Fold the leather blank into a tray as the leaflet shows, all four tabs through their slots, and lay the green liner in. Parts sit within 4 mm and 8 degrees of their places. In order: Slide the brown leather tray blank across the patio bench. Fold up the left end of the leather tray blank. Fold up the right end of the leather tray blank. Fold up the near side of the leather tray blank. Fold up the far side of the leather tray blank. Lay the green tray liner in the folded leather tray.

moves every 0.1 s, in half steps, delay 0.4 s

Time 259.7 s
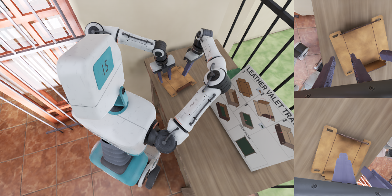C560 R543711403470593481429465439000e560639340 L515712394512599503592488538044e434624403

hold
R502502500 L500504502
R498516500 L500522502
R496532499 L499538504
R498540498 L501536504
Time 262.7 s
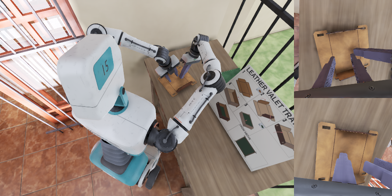C560 R541720407469593482420464452004e559648345 L527710398529594518581466548044e438620397

R521508514508500486500 Le502498498
L500502500500500498500
hold
R500502500
hold
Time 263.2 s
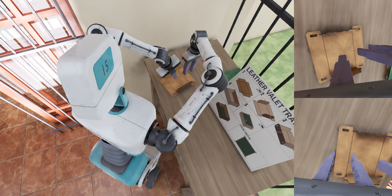C560 R552718413491599494415489449045e559642343 L530711401534592521578460547000e439619395

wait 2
R491500494497500507464 L488502492495500507537
R479500488494500513460 L475504484491500516540
R473500485489500518460 L466506480489500520540
R468500481488500521460 L462508479488500521540
R466500480486500521479 L461512477488500521540
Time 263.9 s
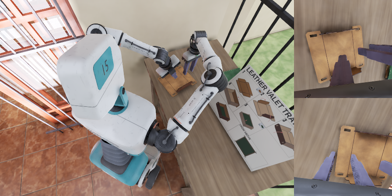C560 R552718414491599495415490449045e559641343 L530711400534592521578460548000e438620396

R468500479486500521500 L463516476488500521527
R470500481489500518500 L470524481489500518500
R477498486492500514500 L477532488492500514500
R488500492496500509500 L487522494
hold
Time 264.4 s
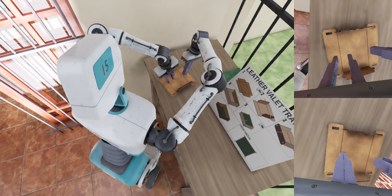C560 R545718409476596485418471451000e559645344 L521713395518598511584479551038e439622398

L500500500500500500500
hold
R500502500 L500504500
R500518498 L500522502e508504497
R499534496 L503538504
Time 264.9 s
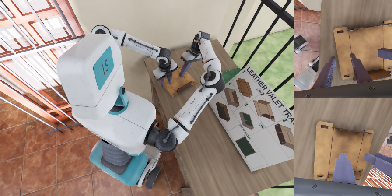C560 R540718406465591479422459453000e559649345 L516718392508600505585490552043e441625400

R500538498 L503536504
R498534498 L503524504
R498530500 L507512505
R498534500 L514508508
R498534500 L521508512
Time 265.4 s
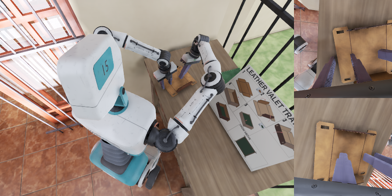C560 R540723406465591479422459453000e561651345 L516724393508600505585490552043e443628400

L523506514
L521506512
hold
hold
L519500513
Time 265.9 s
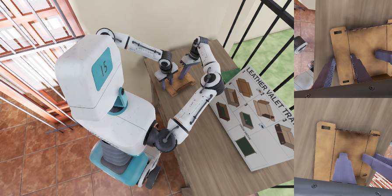C560 R540724406465592480422460453000e561652346 L518725393507600504585492551045e444630400

L519494513
L519488513
L519482513
L521478514506500489500
L525474516509500484500
L530470519511498482500
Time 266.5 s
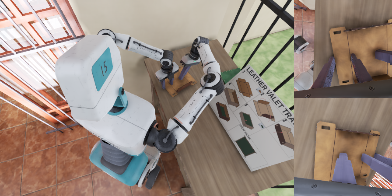C560 R540724406465592480422460453000e561652346 L518725393505600504586494551046e445631400

R495534497 L532472521511500480500
L535476522511500480500e484474489
L537484522511500480500
L535494522511500480500
L532502521509500482500
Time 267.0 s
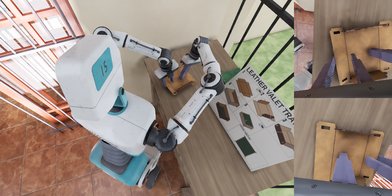C560 R540724406465592480421460453000e561652346 L520719394512599508585485551046e443627399

L532510521506498489500
L528518517
L518520511501500496500
hold
hold
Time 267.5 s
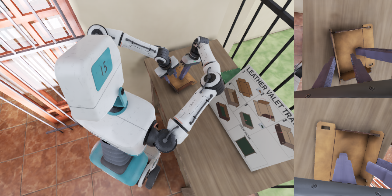C560 R540725406466592481421461452000e561652346 L526713398526595516582470549044e439622397

R495512497 L502506502
R498490498496498501515 L498492498502500498460
R509470506503498493500 L500486500503500495460
R523454516511500484540 L505484503505500493460
R539464523516500475540 L511494506505500493500
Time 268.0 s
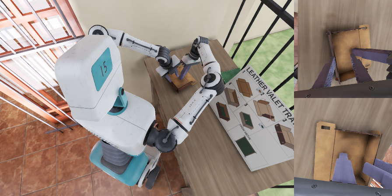C560 R540724406466592481421461453000e561652346 L527713399527595516581468549044e440622397

R548486530517500472532e492462491 L518500509504500491500
R544502529516500475500 L516504507503500493477
R535510522512500477500 L511504504503500495500
R521510512508500486500 L507504503
hold
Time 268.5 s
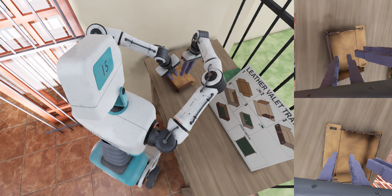C560 R546717410479597488417476450044e560646344 L529710400532593519580463548012e438620396

hold
hold
hold
L500502500
hold
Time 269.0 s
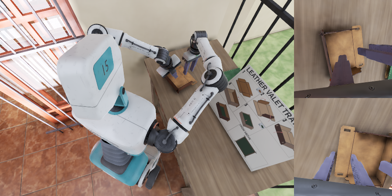C560 R552718414492600495415491448044e559641343 L531711401534592521578460547000e439620396

hold
hold
hold
R500502500
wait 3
R502512500 L503524506
R504522501 L508546509e520514498
R502526500 L507552507
R498524498 L505546503
R496524499 L502540502
R496520499 L502534500500500498500
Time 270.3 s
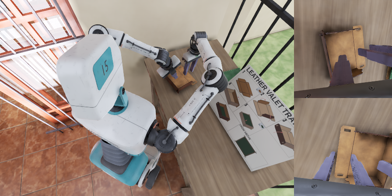C560 R553720414492600495415491448044e559642343 L531715402534592521579460547000e440621396

R493512495 L500530500
R488510492 L500534500
R481510487 L500534500
R479508488
R482508489
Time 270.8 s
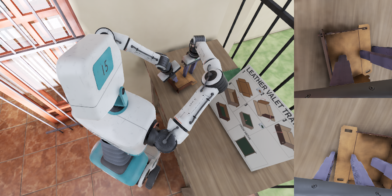C560 R552725414493600496415492448045e560644343 L533724402536591521578458547000e445625396

hold
R484502489
R484496489
R482490489
R482488489493500507500
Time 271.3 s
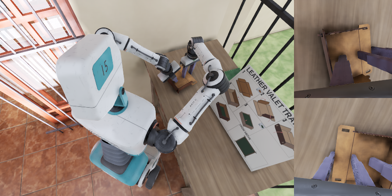C560 R551725413495600498415494448047e561642341 L533724402536591522578458547000e445625396

R479484488492500512500
R477480486489500516500
R472480483485498519500
R470484481486498521500
R468488481486500521500
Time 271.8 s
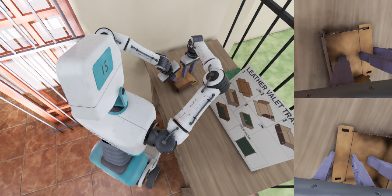C560 R550722413493600497414493449047e561641341 L533724402536591521578458547000e445625396

R468494479486500521500
R468502481485498519500
R472510483487498517500
R472516483490500514500 L500526500
R477518484 L500518500
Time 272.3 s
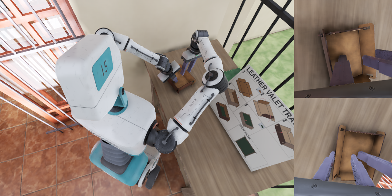C560 R546714410480598490416478450046e560643342 L533724402536591522578458547000e445625396

R491508494 L500504498
R502494500 L500494498
R502492502 L500492500
hold
R500498500498500502500 L500498500
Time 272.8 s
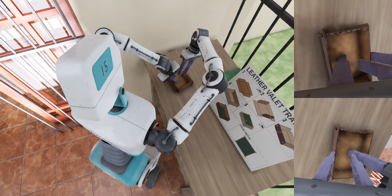C560 R542713407474595485418470451045e560643343 L533724402535591521578459547000e444625396

hold
hold
R516476497501488496500 L502482498
R537454493504474491500 L503462495e492484491
R563442490508460488500 L502446489
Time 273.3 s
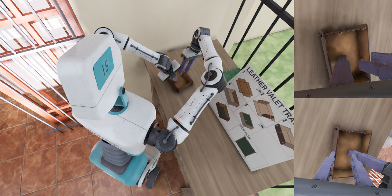C560 R542711408472595483419468451044e559644344 L533723402535591521578459547000e444625397

R587446486508450486526e488474492 L499438482500500500514
R599460484509446484500 L491438475
R603474483509446482540 L486444466500500500530
R609490484509446482540 L480452457
R611502486509444482540 L475462452500500502540
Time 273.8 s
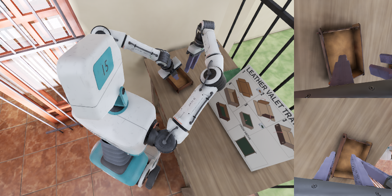C560 R556700406485597482434477429044e557639343 L533712400535591521578459547000e441620395

R609514486509444482540 L470472447500500502540e478466471
R609524486509446482539 L465480443500500500540e476466470
R605538487509446482500 L463492442500500500540e477472472
R596548491509446484500 L461502444e481478475
R570552495508454486500 L467510455e488484480
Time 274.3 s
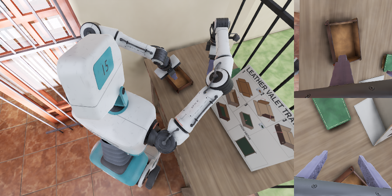C560 R586698401509599490477492403109e563637335 L527699388535591521578459547003e434611389

R542550496506466489500 L476516470e493488485
R518532499503482493500 L485514484
hold
R500500502
hold
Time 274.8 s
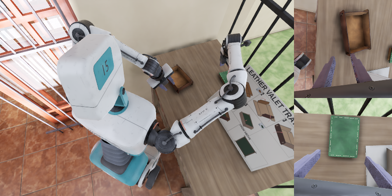C560 R607709399523597504519499402127e572641324 L518699375535591522578459547043e430606383

R500502500
R498516500
R498534500
R500540498
R500536498
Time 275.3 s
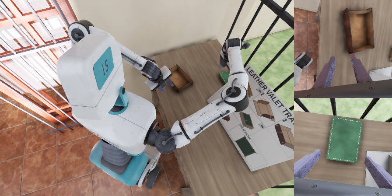C560 R609712399525597506524500403127e574643322 L517700374535591521578459547043e430605381

R498526500
R498516500
R500508500
hold
hold
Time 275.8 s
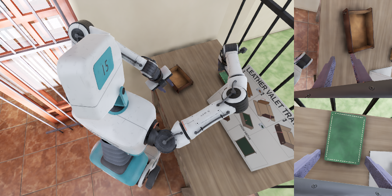C560 R609720399525597506524500403127e575646322 L517700374535591521578459547043e430605382

R500498500500500500465
hold
hold
hold
hold
hold
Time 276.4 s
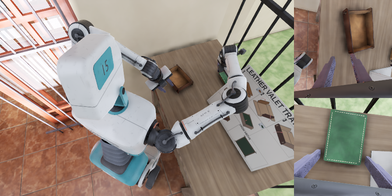C560 R608721399525597506524500403127e576646322 L517700374535591521578459547043e430605382

hold
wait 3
R488488502500508502500
R472472505503516504500
R447454512503526506500
R424446516503536508500
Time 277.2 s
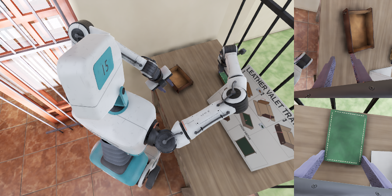C560 R608721399525597506524500403102e576646322 L517700374535591521578459547043e430605382

R410448519504540509500
R404458518504538509500
R402466520504538509500
R402472520504538509500
R400476520504538509500
